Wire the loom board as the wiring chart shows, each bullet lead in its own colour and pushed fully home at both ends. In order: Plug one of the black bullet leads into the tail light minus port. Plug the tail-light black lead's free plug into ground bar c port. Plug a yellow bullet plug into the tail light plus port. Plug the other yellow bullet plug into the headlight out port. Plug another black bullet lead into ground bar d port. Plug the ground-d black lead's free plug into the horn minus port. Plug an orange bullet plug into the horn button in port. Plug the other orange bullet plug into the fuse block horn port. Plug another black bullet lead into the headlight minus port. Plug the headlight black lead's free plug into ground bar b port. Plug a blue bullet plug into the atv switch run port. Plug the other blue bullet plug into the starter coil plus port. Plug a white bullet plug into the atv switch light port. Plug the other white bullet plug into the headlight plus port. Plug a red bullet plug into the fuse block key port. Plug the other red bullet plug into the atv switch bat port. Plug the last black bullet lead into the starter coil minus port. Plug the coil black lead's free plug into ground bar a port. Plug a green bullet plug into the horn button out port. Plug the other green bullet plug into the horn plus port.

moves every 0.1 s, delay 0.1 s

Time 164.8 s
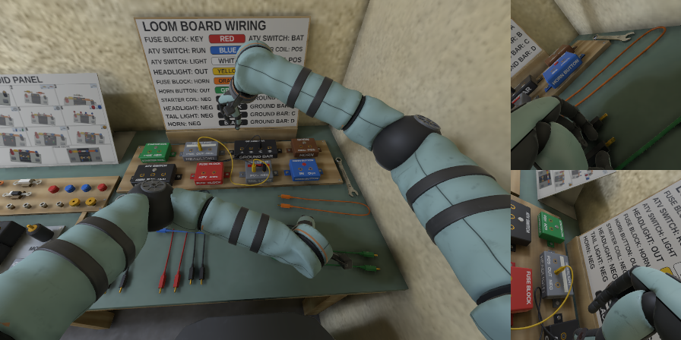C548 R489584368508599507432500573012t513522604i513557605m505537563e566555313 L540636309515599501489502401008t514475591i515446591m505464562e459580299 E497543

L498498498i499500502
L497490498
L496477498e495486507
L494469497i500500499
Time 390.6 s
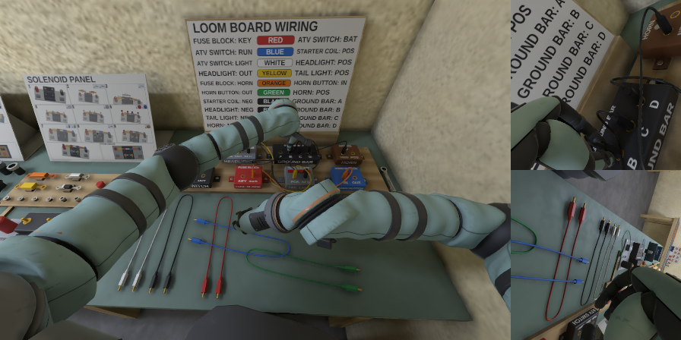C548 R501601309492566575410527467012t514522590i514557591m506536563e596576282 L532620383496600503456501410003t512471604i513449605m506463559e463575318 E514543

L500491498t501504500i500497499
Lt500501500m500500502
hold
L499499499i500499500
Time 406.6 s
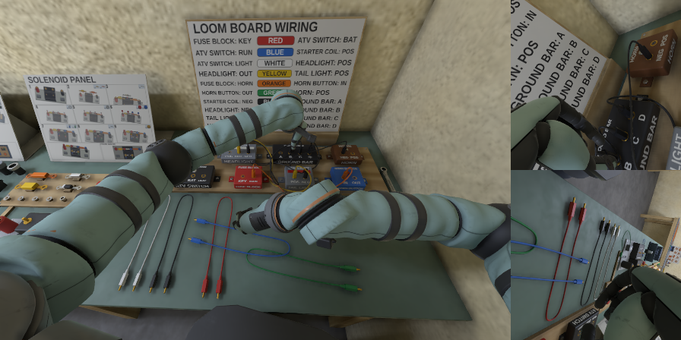C548 R501601309492566575410527467012t514522590i514557591m506536563e596576283 L535611377496600503447500415007t513475604i513446605m505463562e459572319 E514543

L497498513
L496498525
L497498517
L499498505
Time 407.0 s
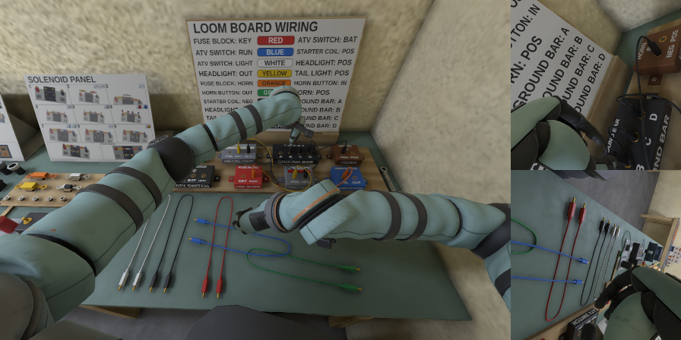C548 R501601309492566575410527467012t514522590i514557591m506536563e596576283 L534611382496600503447500415007t513475604i513446605m505463562e462570319 E514543

hold
L499498498
Lt500503500i500497500
L499499499t500507500i500493500
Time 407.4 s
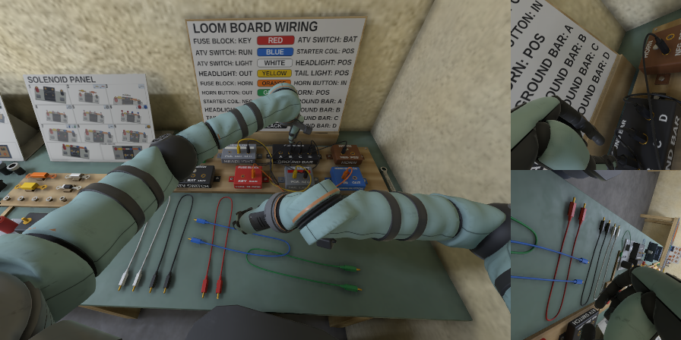C548 R501601309492566575410527467012t514522590i514557591m506536563e596576283 L534611384496600503447500415007t513475604i513446605m505463562e463570319 E514543

L498500500
L499504499
L500507499
L500509499
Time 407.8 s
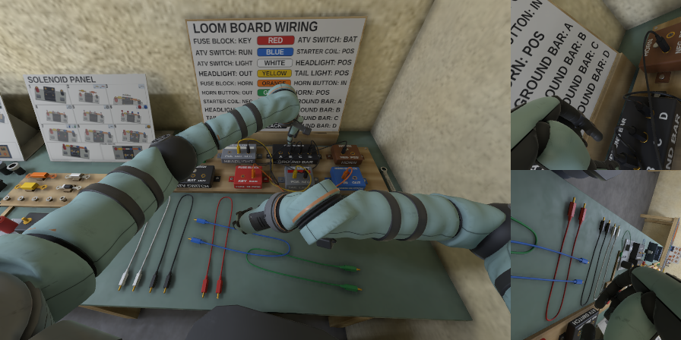C548 R501601309492566575410527467012t514522590i514557591m506536563e596576283 L533612384496600503447500415017t513481604i513440605m505463562e463570319 E514543

L499510499
L499510498
L499508498
L499505497
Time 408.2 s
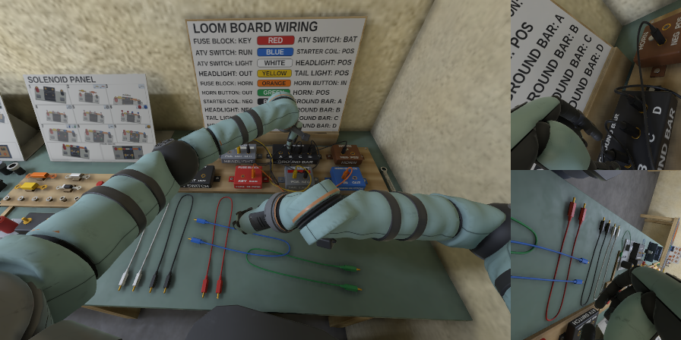C548 R501601309492566575410527467012t514522590i514557591m506536563e596576283 L533617384496600503447500415018t513482604i513439605m505463562e463572318 E514543

L499502497
hold
hold
hold
L499499496t500495500i500505500
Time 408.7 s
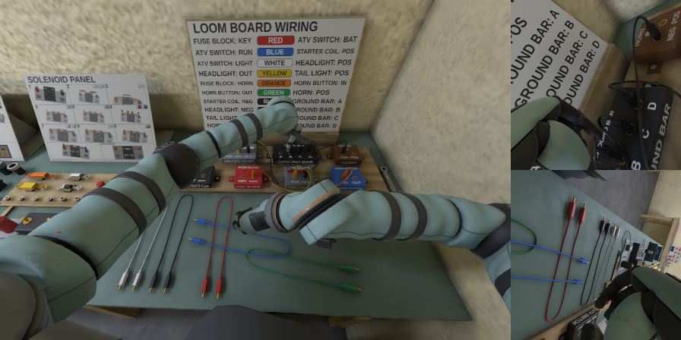C548 R501601309492566575410527467012t514522590i514557591m506536563e596576283 L533619384496600503447500415018t513482604i513439605m505463562e463574318 E514543

L499500494
L499499495t500495500i500505500
Lt500496500i500506500
Lt500496500i500506500
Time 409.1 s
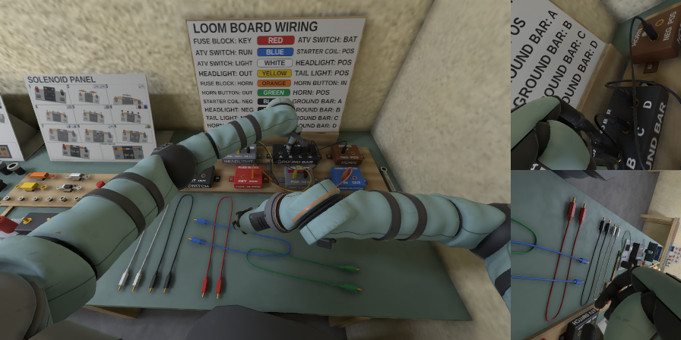C548 R501601309492566575410527467012t514522590i514557591m506536563e596576283 L533619382496600503447500415011t513477604i513444606m505463562e462574318 E514543

Lt500496500i500506500
Lt500496500i500506500
Lt500496500i501506500
Lt500496500i500501500
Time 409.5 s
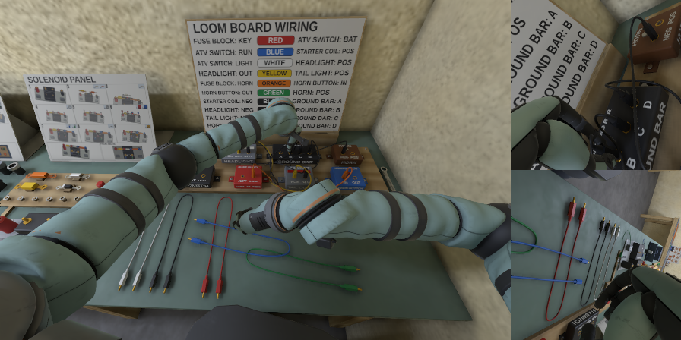C548 R501601309492566575410527467012t514522590i514557591m506536563e596576283 L533619382496600503447500415004t513473605i513450606m505463562e462574318 E514543

Lt500496499i501506498
Lt501492497i502510496m500500498
Lt501489495i502514494m500500497
Lt501488496i502513495
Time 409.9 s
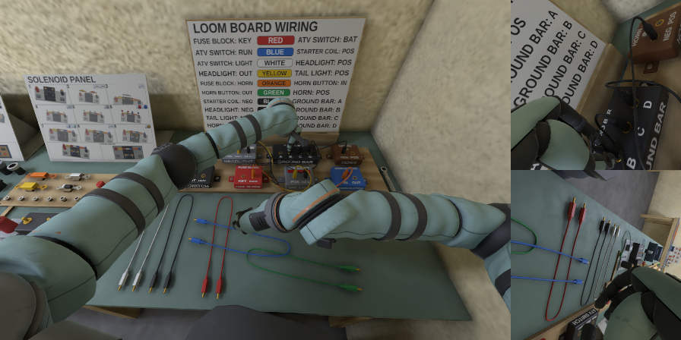C548 R501601309492566575410527467012t514522590i514557591m506536563e596576283 L533619383496600503447500415002t513472604i514452606m505463562e462574318 E514543

Lt501487496m500500497
Lt501489497i502510497m500500497
Lt501493498i501507498
Lm500500497
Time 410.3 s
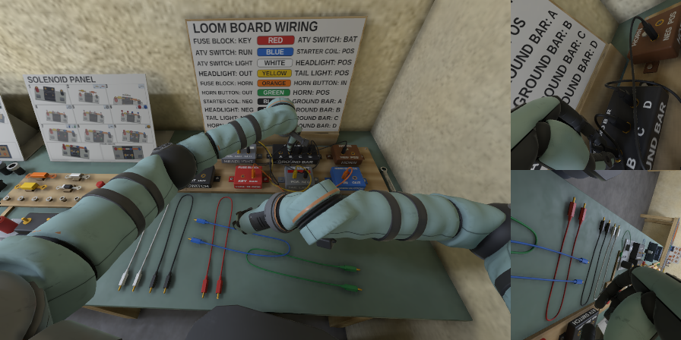C548 R501601309492566575410527467012t514522590i514557591m506536563e596576283 L533619382496600503447500415001t513471604i514452606m505463558e462574318 E514543

Li501509497
Lt501493498m500500498
Lm500500498
L499498499500499500500t501492498m500500498
L500498499500493500500
L500498500500487500500
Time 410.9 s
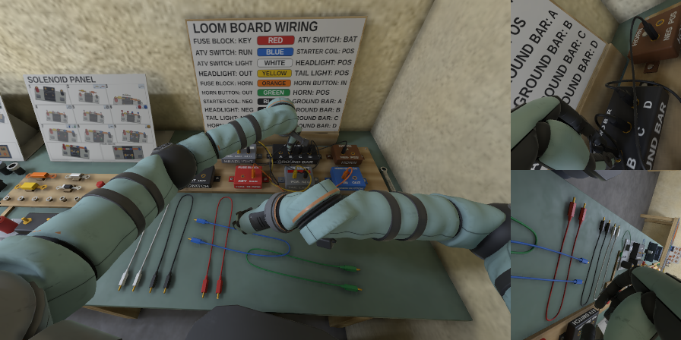C548 R501601309492566575410527467012t514522590i514557591m506536563e596576283 L533619383496600503448500415002t513472604i513452606m505463555e462574318 E514543

L500499500500485500500m500499499
L500500499501485500500
L500502498501491500500
L499503498500497500500t501491498i501510497
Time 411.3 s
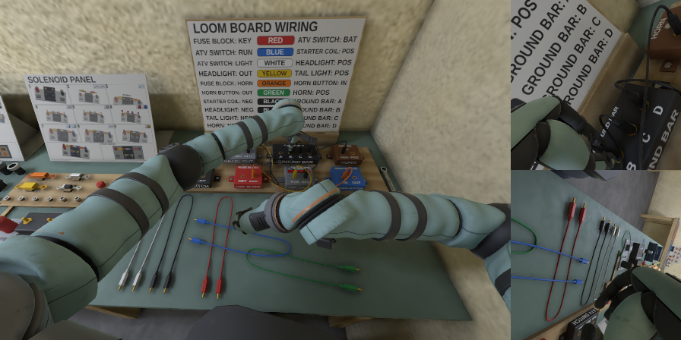C548 R501601309492566575410527467012t514522590i514557591m506536563e596576283 L533620383496600502467501406002t513472604i513452606m505462553e465574317 E514543

Lt501489497i502511496
Lt501487496i502513495
Lt502486495i503514494m500500499
Lt502484494i503516494
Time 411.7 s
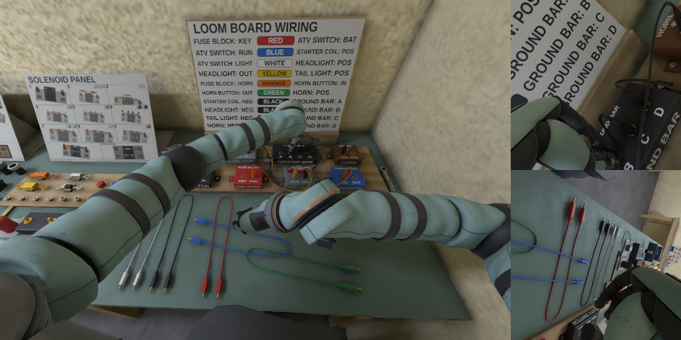C548 R501601309492566575410527467012t514522590i514557591m506536563e596576283 L533620383496600502470501405002t513472604i513453605m505462553e466574317 E514543

Lt502482493i503517493
L499499499
L499497499i501519492
L499495499
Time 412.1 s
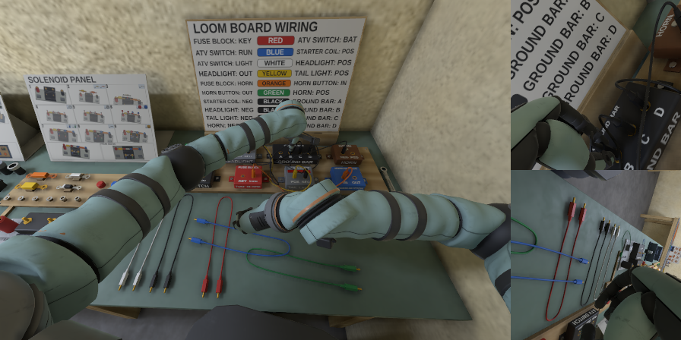C548 R501601309492566575410527467012t514522590i514557591m506536563e596576283 L533620383496600502470501405001t513471604i516452606m505462552e466574317 E514543

L499494499t501489496i500514494
L500493498t501490497i499513495
Lt501488496i500514494
L499496498t501491498i501510497
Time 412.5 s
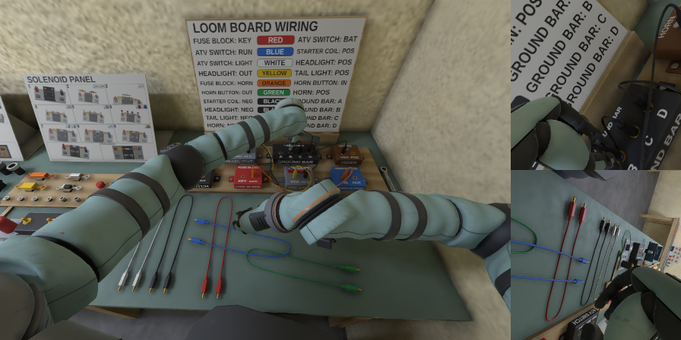C548 R501601309492566575410527467012t514522590i514557591m506536563e596576282 L533618383495600502469501405002t513472604i514453606m505462552e466574317 E514543

hold
hold
hold
L501498498
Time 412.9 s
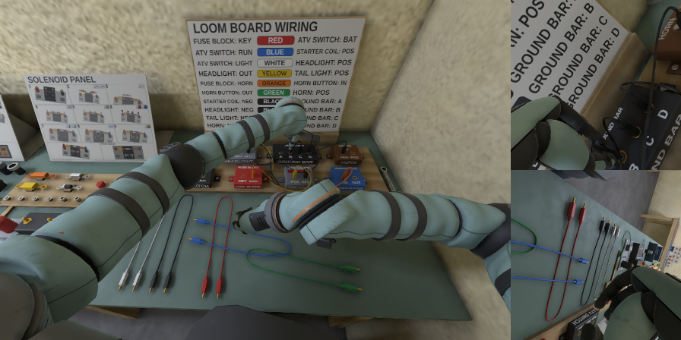C548 R501601309492566575410527467012t514522590i514557591m506536563e596576283 L533618383495600502469501405002t513472605i514453606m505462552e466573318 E514543

L502497497
L503497494
L504497492
L504498488
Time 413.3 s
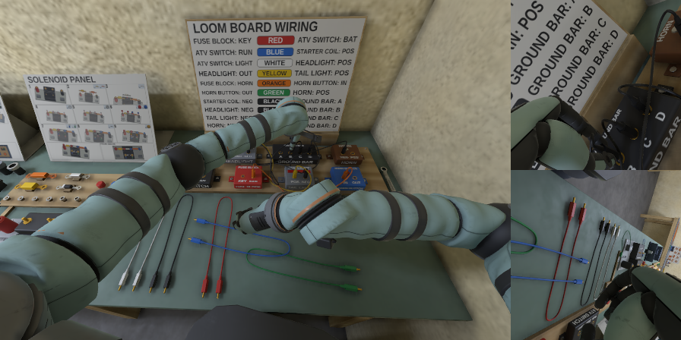C548 R501601309492566575410527467012t514522590i514557591m506536563e596576283 L534618382495600502469501405002t513472605i514453606m505462552e466574317 E514543

L503499485
L501499483
L500498482e493502501
L499499483
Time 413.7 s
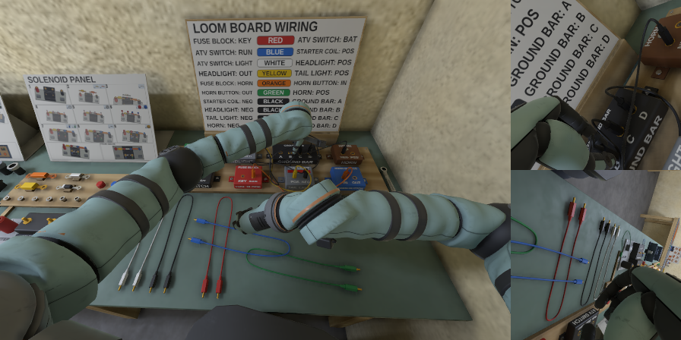C548 R501601309492566575410527467012t514522590i514557591m506536563e596576283 L535618377495600502469501405002t513472605i514453606m505462552e464576317 E514543

L498500485
L498500490
hold
hold
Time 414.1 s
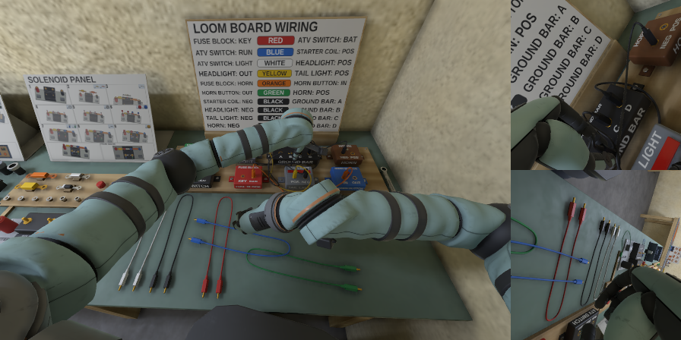C548 R501601309492566575410527467012t514522590i514557591m506536563e596576283 L535618371496600502469501405002t513472605i514453606m505462552e461577317 E514543

hold
L499497505
L498496511
L497496515
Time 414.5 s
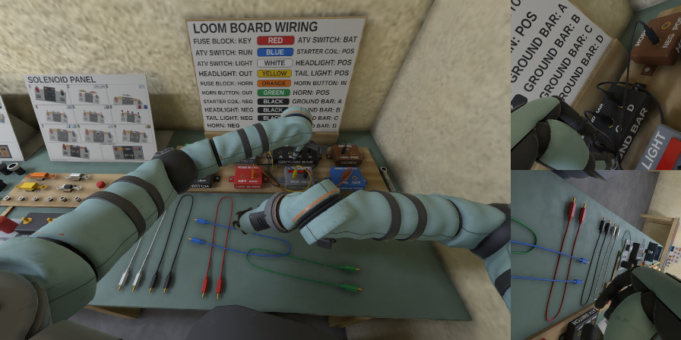C548 R501601309492566575410527467012t514522590i514557591m506536563e596576283 L535618373495600502469501405002t513472605i514453606m505462552e461577317 E514543

L496498518
L497498517
L498498515
L499498510
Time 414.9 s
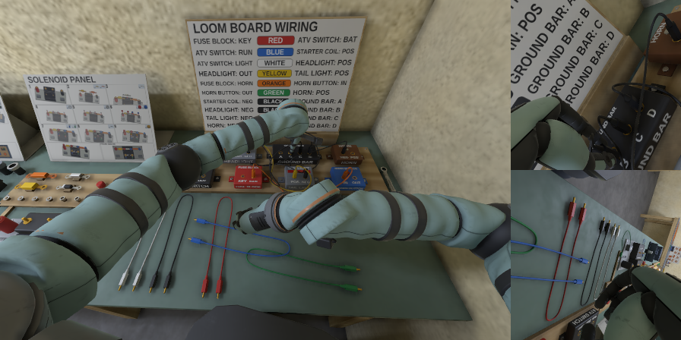C548 R501601309492566575410527467012t514522590i514557591m506536563e596576283 L534617380495600502469500405002t513472605i514453606m505462552e464574318 E514543

L500498505
hold
hold
hold
hold
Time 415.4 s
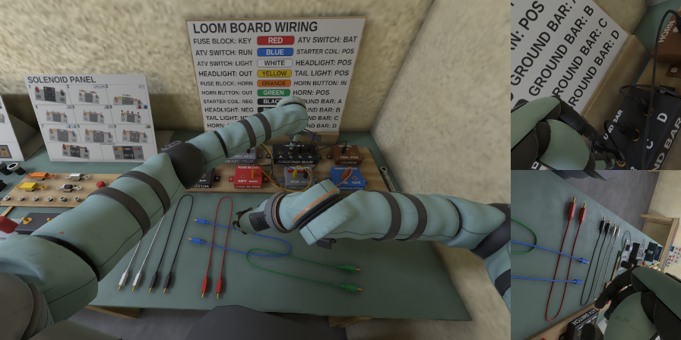C548 R501601309492566575410527467012t514522590i514557591m506536563e596576283 L534617383495600502469501405002t513472605i514453606m505462552e466573318 E514543

L498498499
L498499499
L499500498
L500501498
L500502498
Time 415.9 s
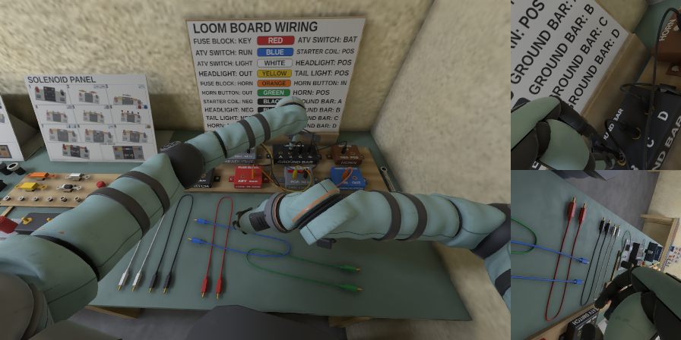C548 R501601309492566575410527467012t514522590i514557591m506536563e596576283 L533618383495600502469501405002t513472605i514453606m505462552e466573318 E514543

L499503499
L499503499
hold
Lt501488497i502512496
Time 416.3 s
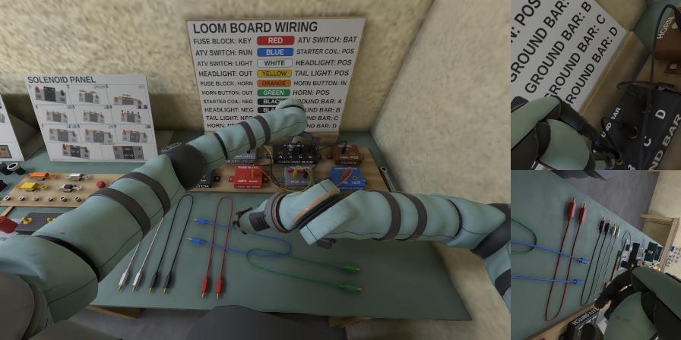C548 R501601309492566575410527467012t514522590i514557591m506536563e596576283 L533619383495600502469501405002t513472605i514453606m505462552e466574317 E514543

Lt501486496i502514495
Lt501485495i502516494
L499501499t502480492i503521491m500500501
L498504499t503471486i506529484
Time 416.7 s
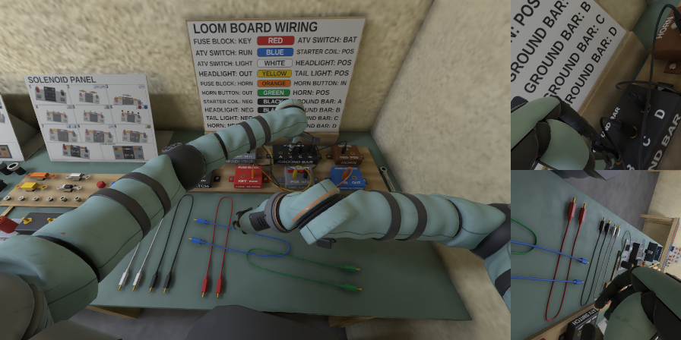C548 R501601309492566575410527467012t514522590i514557591m506536563e596576283 L534619383495600502469501405002t513472605i513453606m505462552e466574317 E514543

L497507499t504468484i507532481
L497509499
L498511499
L498509499t505468484i507533481m500500499
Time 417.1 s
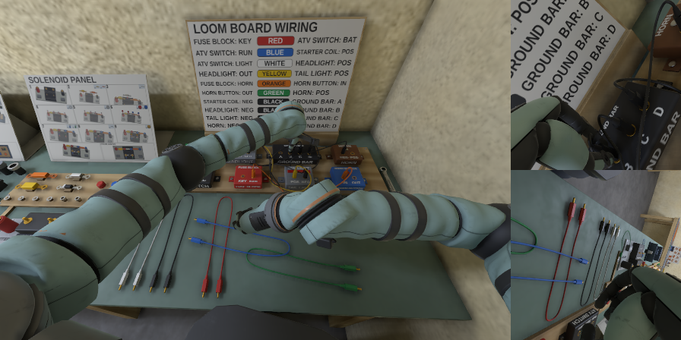C548 R501601310492566575410527467012t514522590i514557591m506536563e596576283 L533621384496600503469501405000t512470604i514453606m505462553e466575318 E514543

hold
L499500499
L499495499
L499495499
